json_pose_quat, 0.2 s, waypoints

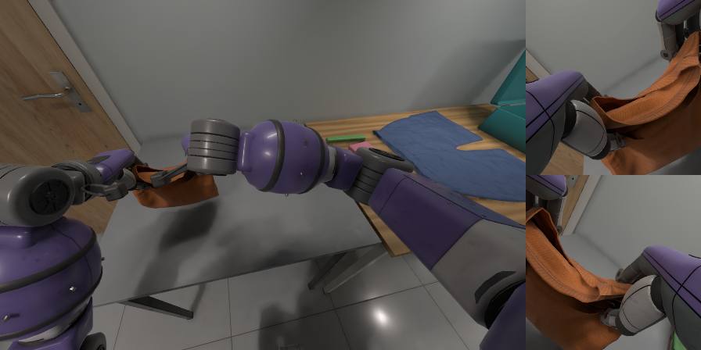R 518 82 966, 22 12 -97, 92 29 25, 3, tips 17 39 124, 24 57 125, 4 57 125, -13 52 122. L 496 207 965, 26 -5 -97, -97 0 -26, 1, tips 16 -40 124, 24 -57 126, 3 -56 125, -12 -50 121. Base. Head -11 47. Camera 177 -14 1283, 67 -14 -73, -20 -98 0
{"right": {"position": [0.518, 0.082, 0.966], "rotation": [0.055, 0.586, 0.800, 0.116], "gripper": 0.003, "thumb": [0.017, 0.039, 0.124], "index": [0.024, 0.057, 0.125], "middle": [0.004, 0.057, 0.125], "ring": [-0.013, 0.052, 0.122]}, "left": {"position": [0.496, 0.207, 0.965], "rotation": [0.074, -0.700, 0.702, -0.109], "gripper": 0.001, "thumb": [0.016, -0.040, 0.124], "index": [0.024, -0.057, 0.126], "middle": [0.003, -0.056, 0.125], "ring": [-0.012, -0.050, 0.121]}, "base": [0.000, 0.000, 0.000], "head": [-0.199, 0.821]}

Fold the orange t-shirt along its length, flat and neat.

{"right": {"position": [0.515, 0.080, 0.968], "rotation": [0.056, 0.585, 0.800, 0.118], "gripper": 0.000, "thumb": [0.019, 0.069, 0.109], "index": [0.020, 0.039, 0.117], "middle": [0.004, 0.048, 0.121]}, "left": {"position": [0.493, 0.206, 0.967], "rotation": [0.076, -0.700, 0.701, -0.109], "gripper": 0.000, "thumb": [0.019, -0.070, 0.109], "index": [0.020, -0.039, 0.118], "middle": [0.004, -0.046, 0.120]}, "base": [0.005, 0.003, 0.005], "head": [-0.197, 0.821]}
